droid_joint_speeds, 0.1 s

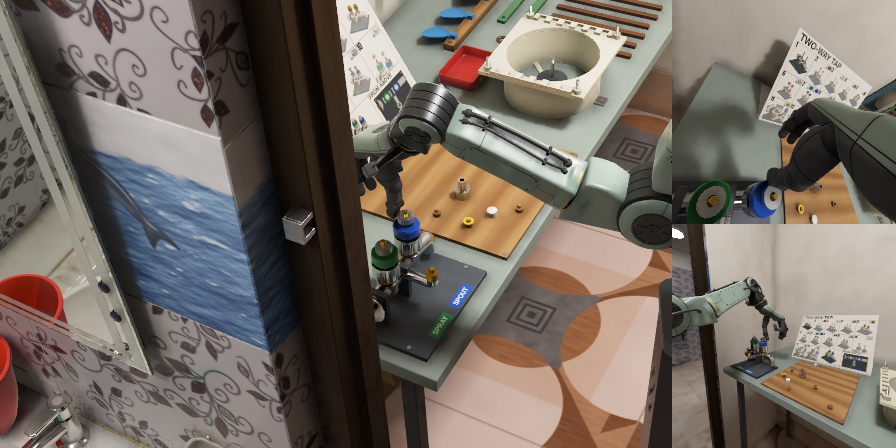R joints -81 12 105 -22 -87 34, 224 535 146, 0 -1 -100, 74 67 -1, 56, tips 21 20 149, 31 96 150, 9 96 150, -13 49 79. Torso joints 789. Camera -1084 283 1347, 71 18 -68, 15 -98 -10

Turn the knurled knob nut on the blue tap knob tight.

[-0.08, -0.23, 0.26, -0.05, -0.07, 0.04, 0.50, -0.005, -0.031, 0.001, 0.000, 0.000, 0.000, 0.000, 0.000, 0.000, 0.000, 0.000, 0.000, 0.000]
